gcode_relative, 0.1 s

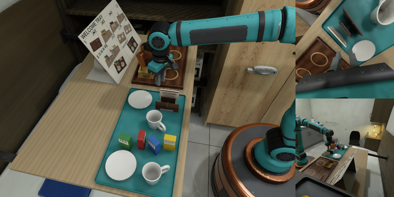R 687 3 113, 0 -1 -100, 42 91 -1, 24. Camera 544 644 727, 20 -64 -74, -96 -27 -4

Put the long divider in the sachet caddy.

G91 G1 X-10.3 Y15.6 Z-2.2 A0.0 B0.0 C5.5 S23.7
